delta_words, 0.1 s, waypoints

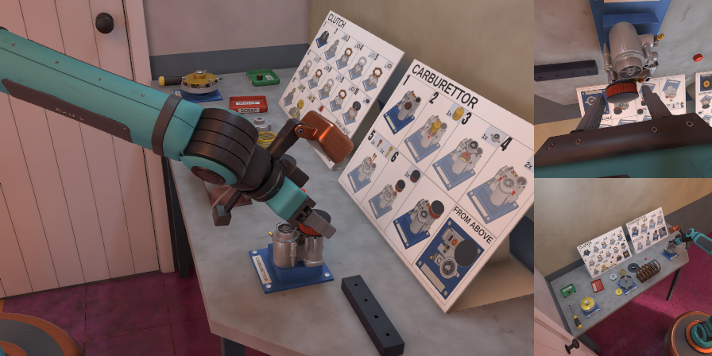R 74 467 681, 61 73 31, -46 0 89, 64. Camera 581, 0 50 87, 100 0 0

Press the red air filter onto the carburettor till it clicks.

R up 16 away 1 tipaway 0
